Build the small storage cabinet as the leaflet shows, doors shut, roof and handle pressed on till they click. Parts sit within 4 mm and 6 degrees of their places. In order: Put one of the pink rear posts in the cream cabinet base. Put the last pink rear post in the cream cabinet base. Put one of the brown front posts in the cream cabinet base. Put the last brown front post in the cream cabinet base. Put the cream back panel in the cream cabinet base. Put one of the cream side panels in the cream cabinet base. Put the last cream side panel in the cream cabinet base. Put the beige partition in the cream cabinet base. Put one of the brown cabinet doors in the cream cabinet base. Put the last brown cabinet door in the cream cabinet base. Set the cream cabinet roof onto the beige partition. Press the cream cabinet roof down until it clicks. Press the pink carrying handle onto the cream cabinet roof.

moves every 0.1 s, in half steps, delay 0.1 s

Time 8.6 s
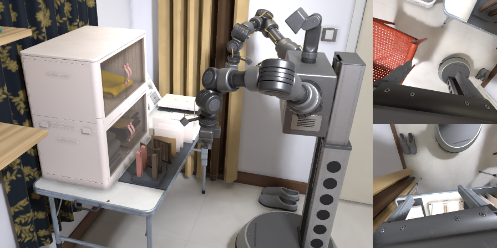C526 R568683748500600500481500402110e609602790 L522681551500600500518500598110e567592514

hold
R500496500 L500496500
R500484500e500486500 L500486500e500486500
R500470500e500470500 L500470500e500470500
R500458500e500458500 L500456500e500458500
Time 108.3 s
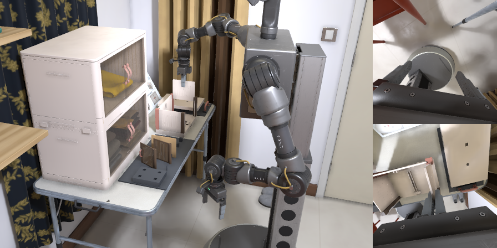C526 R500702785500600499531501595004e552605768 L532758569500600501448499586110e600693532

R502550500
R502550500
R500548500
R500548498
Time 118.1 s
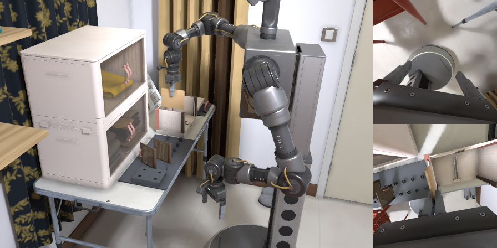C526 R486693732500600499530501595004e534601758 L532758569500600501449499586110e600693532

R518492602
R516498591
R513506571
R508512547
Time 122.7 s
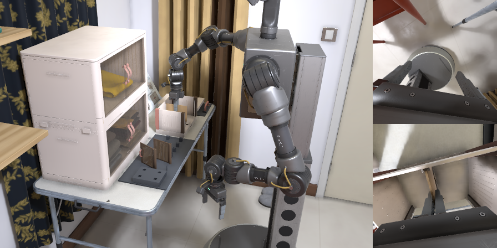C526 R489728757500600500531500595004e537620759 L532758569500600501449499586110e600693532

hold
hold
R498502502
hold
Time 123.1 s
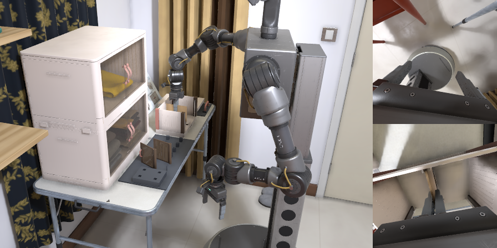C526 R489729757500600500531500595004e537621759 L532758569500600501449499586110e600693532

hold
hold
R500500500
hold
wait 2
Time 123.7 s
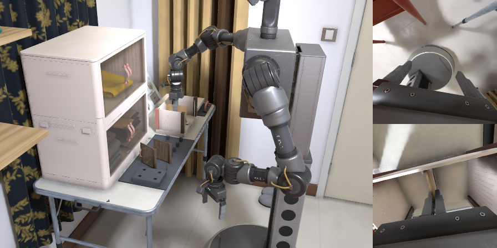C526 R489729758500600500531500595004e537620759 L532758569500600501448499586110e600693532

R500500500500500500514
hold
hold
hold
hold
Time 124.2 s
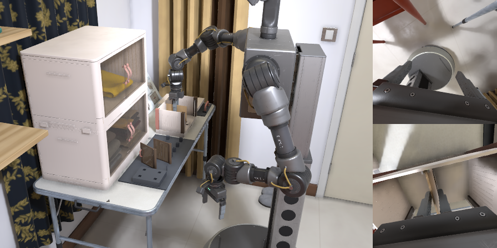C526 R489729758500600500531500595018e537620759 L532758569500600501448499586110e600693532

R502486498
R504468497
R501444496
R501428494
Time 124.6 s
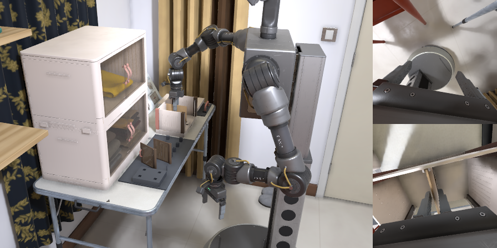C526 R489726757500600500531500595018e538619760 L532758569500600501449499586110e600693532

R498424480500502500500
R498428464500502500503
R494444442500504500500
R490464421500506498500
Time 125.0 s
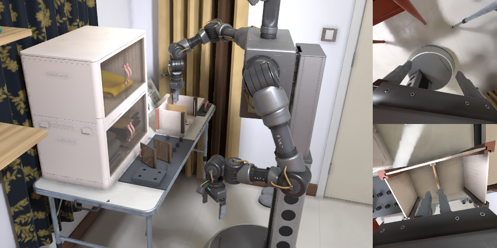C526 R489711753499600500532500595021e541611763 L532758569500600501448499586110e600693532

R491484404500506498500
R489494396500506500500e457494475
R489498392500508500500
R488498390498508498504
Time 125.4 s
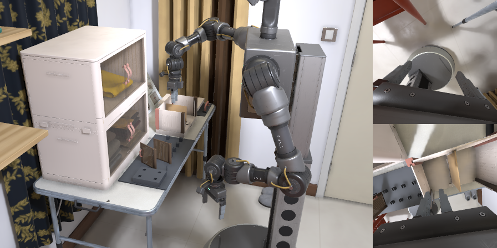C526 R487706735499600500536500593021e536609759 L532758569500600501448499586110e600693532

R490498390498508498500
R491500392500508500500
R488500390500508500500
R489500392500508500500
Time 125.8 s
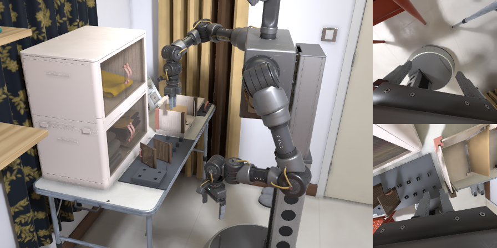C526 R485705712500600500541500591025e524610751 L532758569500600501449499586110e600693532

R490498390498506500500e437502434
R490498390498506500500
R489498392500508500500
R488500390500508500500e442496415
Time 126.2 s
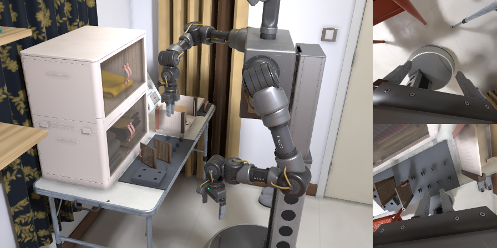C526 R483705689500600500546501589025e511611737 L532758569500600501449499586110e600693532

R489500392500508500500e445486408
R489502392500508500500e450496405
R492510400500506500500e462514415
R493522414500506498500e472524426
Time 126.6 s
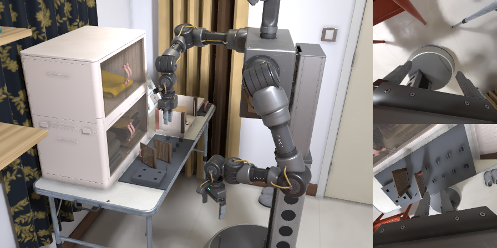C526 R481705667500600500551500586025e500610718 L532758569500600501449499586110e600693532

R495534436e481528440
R497546458498502500500e491538459
R498548480e495536474
R499542494
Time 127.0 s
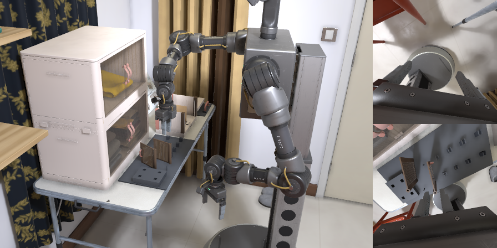C526 R480712652501600500554500584025e496617704 L532758569500600501449499586110e600693532

R500528500
R500514500
R500506500
R500502500
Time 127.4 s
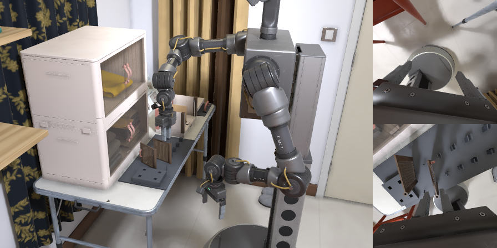C526 R480718651500600499554500584025e496621703 L532758569500600501449499586110e600693532

hold
hold
R500502500
R500512500
R502524500
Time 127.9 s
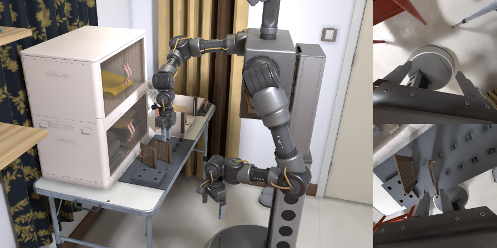C526 R480719651500600499554501584025e496621703 L532758569500600501449499586110e600693532

R502532500502500500500
R500532500
R500532500
R502532502
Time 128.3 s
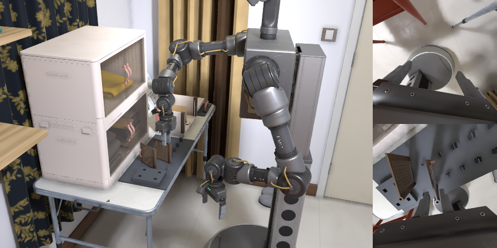C526 R480726651500600500554500584025e496625701 L532758569500600501448499586110e600693532

R502528502
R500520500
R500512500
hold
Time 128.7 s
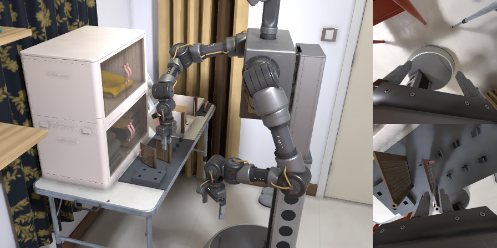C526 R480731651500600500554500584025e497630700 L532758569500600501449499586110e600693532

hold
R500498500500500502475
hold
hold
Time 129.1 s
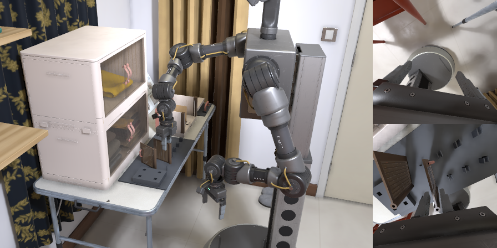C526 R480731651499600500554500584025e497630700 L532758569500600501449499586110e600693532

hold
hold
hold
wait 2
R500476500
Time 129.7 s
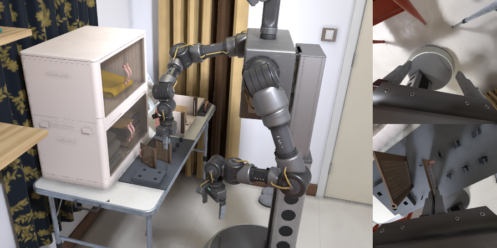C526 R480731651499600500554500584003e497630700 L532758569500600501449499586110e600693532

R500450500
R501426504500502500500
R506418509500506498500
R505408517500510498500e499432529
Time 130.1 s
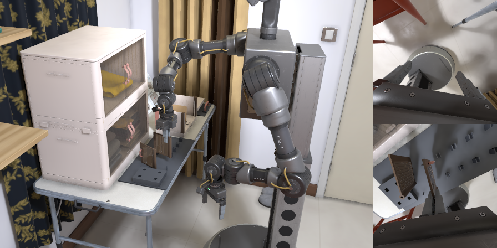C526 R480720652499600500555500584003e496624703 L532758569500600501449499586110e600693532

R510406531500514498500e505428540
R514410546500522500500e511412549
R519418562500530500500e522420557
R524430577500536500500e533436569
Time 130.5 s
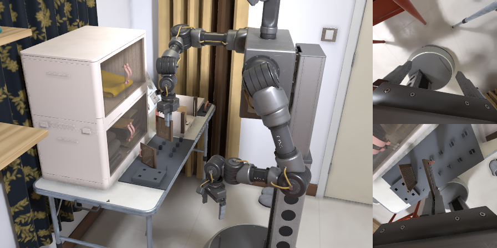C526 R483701659499600500565501576003e497609711 L532758569500600501449499586110e600693532

R528446586500542498500e542440578
R529458596500546498500e552446584
R530464600500548500500e558464585
R530472600500548500500e564482586
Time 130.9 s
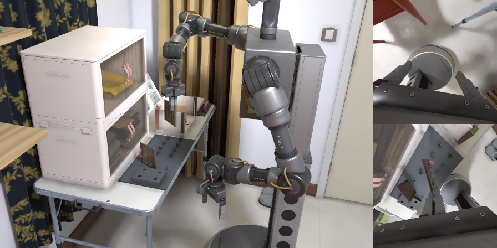C526 R488690678500600500585500553003e505596727 L532758569500600501448499586110e600693532

R531478604500550500500e572488587
R533484604500550498500e578494584
R531486606500552500500e583496579
R533492606502550500500e584500570
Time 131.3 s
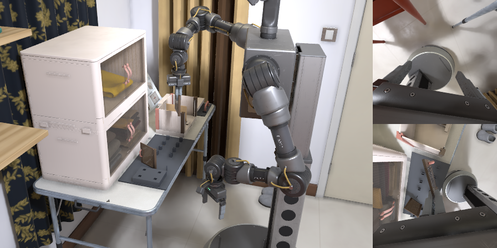C526 R494685699500600499598500519003e520593746 L532758569500600501449499586110e600693532

R531496606502550500500e585504564
R530502600500548500500
R527508593500546500500
R524522575502536500500
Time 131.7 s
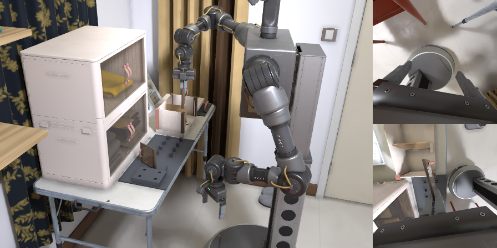C526 R501685721499600500599500483003e538594760 L532758569500600501449499586110e600693532

R516530556502528500500
R510532531500516500500
R505528515500508500500
R501520506
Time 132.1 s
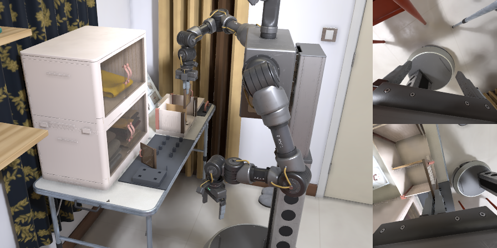C526 R504691731500600500594500466003e547598765 L532758569500600501448499586110e600693532

R500510502
hold
hold
hold
R500502500
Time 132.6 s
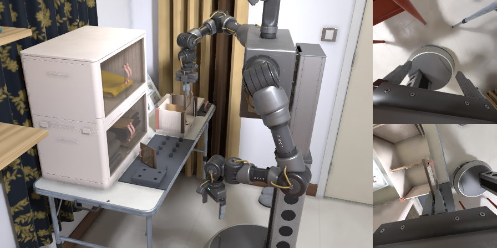C526 R504693732500600500594500466003e548600765 L532758569500600501449499586110e600693532

R498506500
R498510500
R500510500502500500500
R500508500
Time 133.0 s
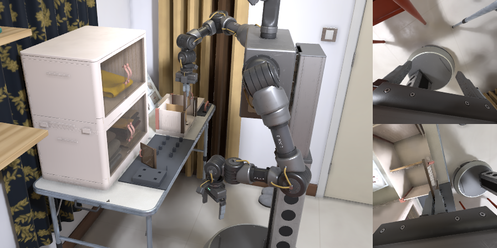C526 R504695732500600500594500466003e547601765 L532758569500600501449499586110e600693532

R500508500
R498510500
R498510500
R498510500
